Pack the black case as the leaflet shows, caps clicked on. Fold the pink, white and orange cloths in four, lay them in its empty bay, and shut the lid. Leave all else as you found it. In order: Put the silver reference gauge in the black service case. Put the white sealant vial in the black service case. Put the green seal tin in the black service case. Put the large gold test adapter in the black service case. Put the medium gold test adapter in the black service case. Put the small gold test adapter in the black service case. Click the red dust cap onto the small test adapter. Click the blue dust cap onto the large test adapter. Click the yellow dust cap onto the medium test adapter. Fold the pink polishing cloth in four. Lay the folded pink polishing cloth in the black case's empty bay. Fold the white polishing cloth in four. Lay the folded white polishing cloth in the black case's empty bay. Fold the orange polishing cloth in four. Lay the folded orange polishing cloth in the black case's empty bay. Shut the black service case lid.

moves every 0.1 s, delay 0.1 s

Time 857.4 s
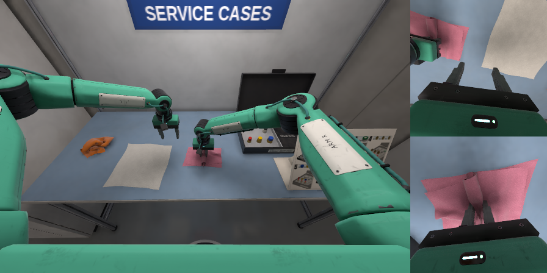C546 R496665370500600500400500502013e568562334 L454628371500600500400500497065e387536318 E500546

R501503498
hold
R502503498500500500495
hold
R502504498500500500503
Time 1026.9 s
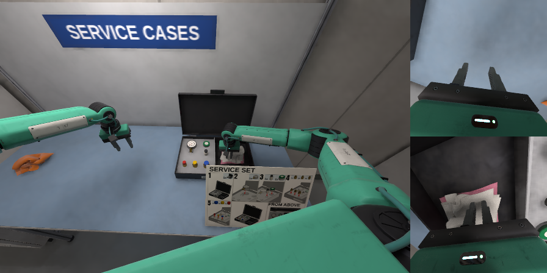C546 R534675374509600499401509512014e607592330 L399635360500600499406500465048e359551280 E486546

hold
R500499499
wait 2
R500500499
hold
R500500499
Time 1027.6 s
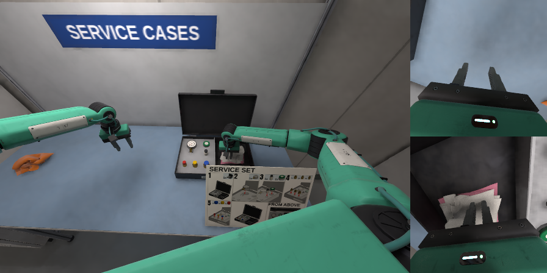C546 R534676374509600499401509512014e607593330 L399635360500600500406500465048e359551280 E486546

R500500499
hold
R501500499
R501501499
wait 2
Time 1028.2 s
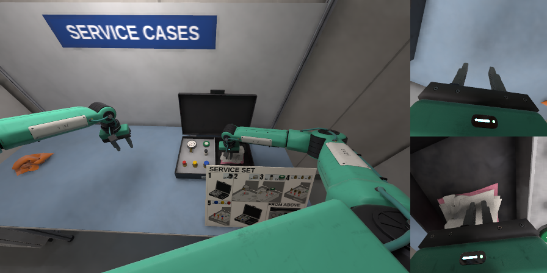C546 R534676374509600499401509512014e607593330 L399635360500600500406500465048e359551280 E486546

R500500499500500500506
R502500499
R503500499500500500507
R504500498
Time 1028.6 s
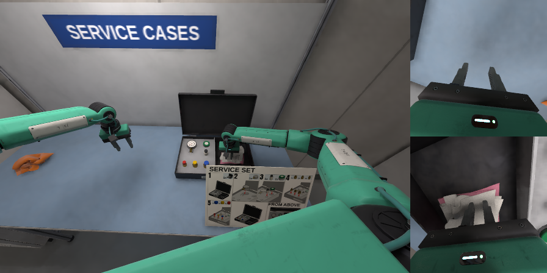C546 R535676374509600499401509512026e607593330 L399635360500600500406500465048e359551280 E486546

R504500498501500500506
R504500499
R504500499500500500506
R504500498
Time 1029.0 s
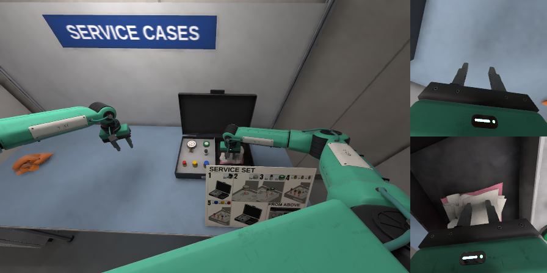C546 R536676374509600500401509512038e609593329 L399635360500600500406500465048e359551280 E486546

R504501498500500499506
R504500499
R504500499500500500506
R504500498
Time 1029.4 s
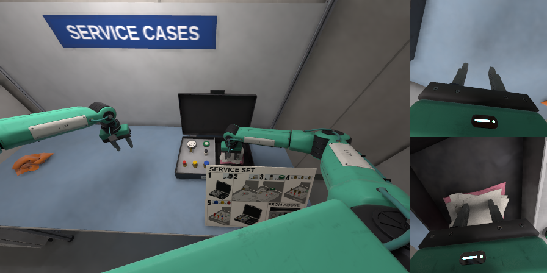C546 R537676374509600500401509512044e609593329 L399635360500600500406500465048e359551280 E486546

R504500498
hold
hold
hold
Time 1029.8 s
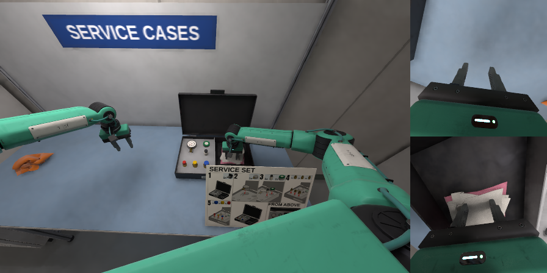C546 R539676374509600499401509512050e610592328 L399635360500600500406500465048e359551280 E486546

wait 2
R501501499500500500506
R502501499
R503500499500500499506
R504500499
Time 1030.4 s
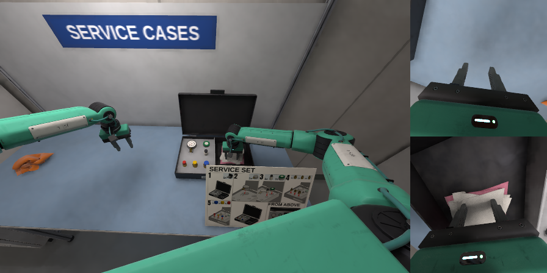C546 R539676374509600499401509512061e611592328 L399635360500600500406500465048e359551280 E486546

R504500499500500500506
R504500498
R505501498500500500507
R505500499
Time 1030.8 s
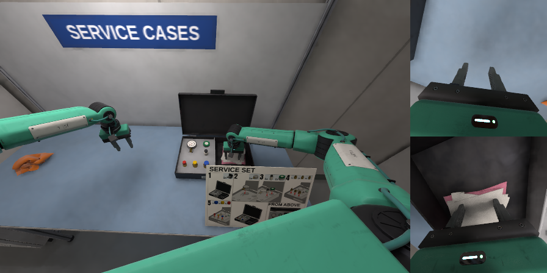C546 R540676373508600499401508512073e612592328 L399635360500600499406500465048e359551280 E486546

R504500499500500499506
R504500499
R504500499500500500506
R504500498
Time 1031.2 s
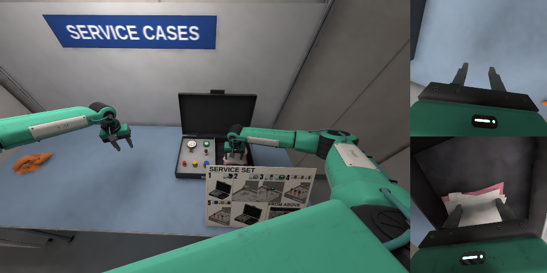C546 R542676373509600499401509512084e612592327 L399635360500600500406500465048e359551280 E486546

R503499498500500500506
R504500499
R504500499500500500506
R504499499
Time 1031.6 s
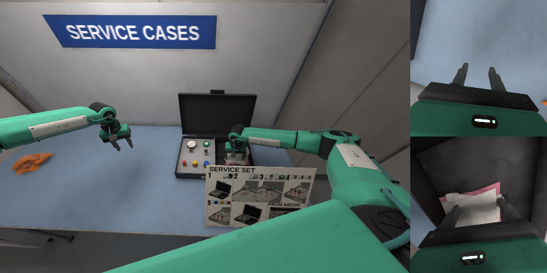C546 R544676373509600499401509512096e614591326 L399635360500600499406500465048e359551280 E486546

R503499499
R502499499
hold
hold
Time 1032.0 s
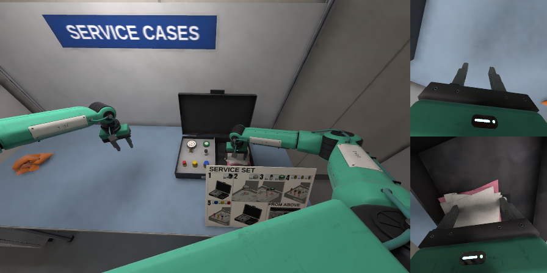C546 R544676373509600499401509512096e614591326 L399635360500600500406500465048e359551280 E486546

R500500499
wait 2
R500500499
hold
R499501499
R496501499
R495501500
R495500500
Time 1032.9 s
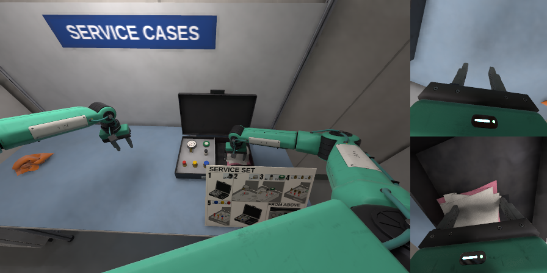C546 R543677373509600499401509512096e614592327 L399635360500600500406500465048e359551280 E486546

R494500500
R494500500
R494501500
R494501499
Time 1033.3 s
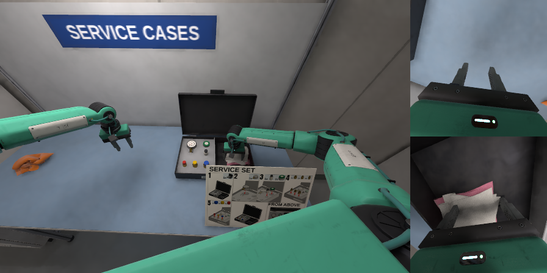C546 R541677374509600499401509512096e612592327 L399635360500600499406500465048e359551280 E486546

R495500499
R495501500
R494501500
R494501499
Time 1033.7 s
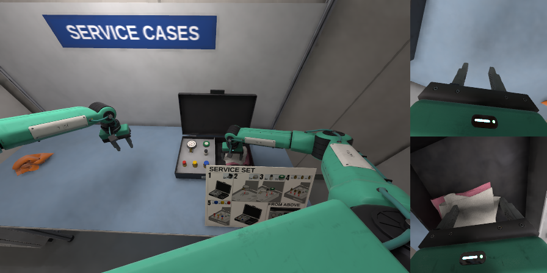C546 R538677374509600499401509512096e610593329 L399635360500600500406500465048e359551280 E486546

R496501499
hold
hold
R501498499
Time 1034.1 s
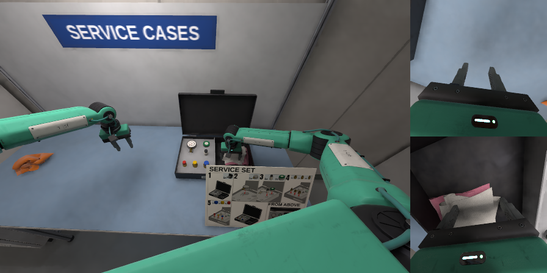C546 R537677374508600499401508512096e609593329 L399635360500600500406500465048e359551280 E486546

R501494499
R500486499
R500478499
R500473500
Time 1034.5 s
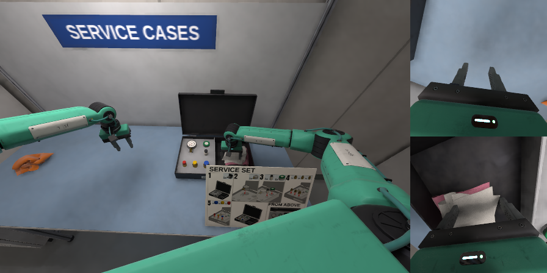C546 R537672374509600499401509512096e610591329 L399635360500600499406500465048e359551280 E486546

R500470501500499500487
R501469503500497501500
R501470505500495502482
R500470506500494502500
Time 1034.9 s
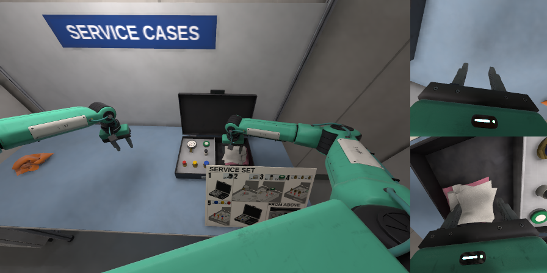C546 R537659375507600500401507507072e613586329 L399635360500600499406500465048e359551280 E486546

R500470506500494503489
R500470506500494503500
R500470506500494503492
R500473505500494502500
